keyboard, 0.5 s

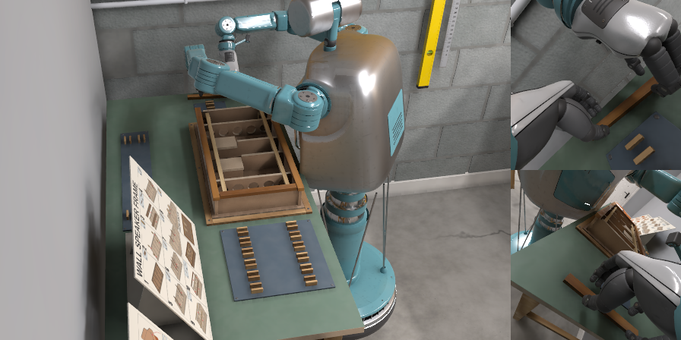R -76 1166 2019, 0 100 0, 12 0 -99, 29, tips 15 25 124, 21 69 125, 5 69 126. L -195 1166 2005, 0 100 0, 12 0 -99, 29, tips 15 -25 125, 21 -69 125, 4 -69 125. Base. Camera 1197, 0 61 79, 100 -1 0

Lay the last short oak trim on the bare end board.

R> f23 L> d1 f23 x1
